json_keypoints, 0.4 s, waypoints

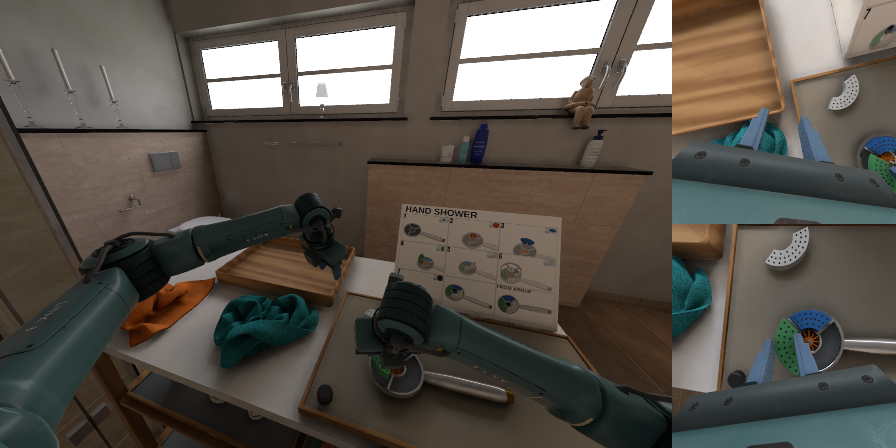R 447 40 80, 42 14 -89, 31 -95 0, 27. L 589 192 146, 42 -2 -91, -40 -90 -16, 42. Base. Camera 118 28 482, 88 28 -38, 30 -95 0
{"right": {"points": [395.8, 22.7, 187.7, 439.4, 62.2, 80.4, 454.0, 17.1, 80.2]}, "left": {"points": [538.4, 195.1, 254.8, 576.4, 164.1, 140.9, 601.6, 220.3, 151.1]}, "base": [0.0, 0.0, 0.000]}

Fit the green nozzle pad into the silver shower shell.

{"right": {"points": [395.8, 22.8, 182.2, 440.7, 60.0, 74.9, 453.5, 17.2, 74.7]}, "base": [-0.1, -0.1, 0.000]}
